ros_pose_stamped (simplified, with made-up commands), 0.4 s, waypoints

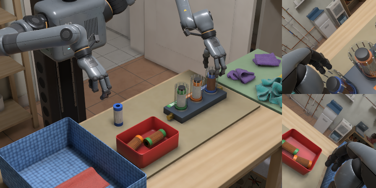R 536 -206 1078, 0 0 -100, 100 0 0, 48, tips 17 14 123, 26 79 125, 6 79 125, -13 40 67. L 591 349 984, -1 0 -100, -99 15 1, 68, tips 17 -5 124, 27 -89 125, 6 -89 125, -13 -40 67. Base. Camera 1737 -1019 1990, -64 54 -54, 65 76 -1
right_pose: {position: {x: 0.5364, y: -0.2061, z: 1.0776}, orientation: {x: 0.707, y: 0.707, z: -0.001, w: 0.002}}
right_gripper: {position: 0.0480}
right_thumb: {thumb_x: 0.0168, thumb_y: 0.0144, thumb_z: 0.1232}
right_index: {index_x: 0.0264, index_y: 0.0787, index_z: 0.1248}
right_middle: {middle_x: 0.0056, middle_y: 0.0791, middle_z: 0.1247}
right_ring: {ring_x: -0.0131, ring_y: 0.0403, ring_z: 0.0666}
left_pose: {position: {x: 0.5908, y: 0.3486, z: 0.9843}, orientation: {x: 0.653, y: -0.758, z: -0.003, w: 0.001}}
left_gripper: {position: 0.0676}
left_thumb: {thumb_x: 0.0166, thumb_y: -0.0047, thumb_z: 0.1235}
left_index: {index_x: 0.0274, index_y: -0.0888, index_z: 0.1250}
left_middle: {middle_x: 0.0056, middle_y: -0.0889, middle_z: 0.1248}
left_ring: {ring_x: -0.0131, ring_y: -0.0404, ring_z: 0.0666}
base: {forward: 0.0000, left: 0.0000, turn_left: 0.000}

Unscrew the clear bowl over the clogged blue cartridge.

right_pose: {position: {x: 0.5369, y: -0.2064, z: 1.0775}, orientation: {x: 0.707, y: 0.707, z: -0.001, w: 0.002}}
right_gripper: {position: 0.0478}
right_thumb: {thumb_x: 0.0167, thumb_y: 0.0141, thumb_z: 0.1231}
right_index: {index_x: 0.0268, index_y: 0.0795, index_z: 0.1247}
right_middle: {middle_x: 0.0056, middle_y: 0.0790, middle_z: 0.1247}
right_ring: {ring_x: -0.0134, ring_y: 0.0403, ring_z: 0.0650}
left_pose: {position: {x: 0.5911, y: 0.3493, z: 0.9842}, orientation: {x: 0.414, y: -0.910, z: -0.005, w: 0.001}}
left_gripper: {position: 0.0678}
left_thumb: {thumb_x: 0.0165, thumb_y: -0.0051, thumb_z: 0.1235}
left_index: {index_x: 0.0276, index_y: -0.0887, index_z: 0.1249}
left_middle: {middle_x: 0.0056, middle_y: -0.0898, middle_z: 0.1245}
left_ring: {ring_x: -0.0133, ring_y: -0.0405, ring_z: 0.0665}
